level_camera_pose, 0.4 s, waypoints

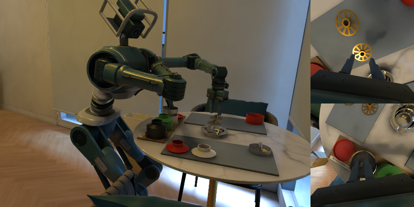R 93 310 1238, 35 93 16, 39 1 -92, 13. L 334 339 1258, 0 100 0, 54 0 -84, 44. Base. Camera 1159, 1 24 97, 100 -4 0
R523577559535593516539501408013 L584585564500600500554500416044 B500500500

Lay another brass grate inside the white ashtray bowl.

R522583559535593516539501408009 L584595564
